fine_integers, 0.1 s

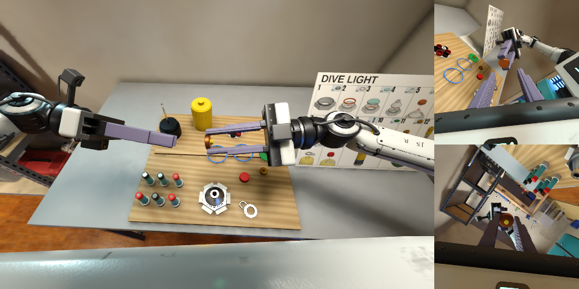R 363 0 1021, 3 99 -15, -88 -5 -47, 32. L 357 92 1037, -11 -97 -24, -60 -13 79, 52. Base. Head -2 55. Camera 142 -3 1323, 57 -2 -82, -4 -100 0
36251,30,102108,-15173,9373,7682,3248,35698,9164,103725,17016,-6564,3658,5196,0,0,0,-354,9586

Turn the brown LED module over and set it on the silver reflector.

36955,-708,103673,-14390,8458,8088,2225,36345,6870,103968,16087,-5218,3991,5196,0,2,1,-330,9583
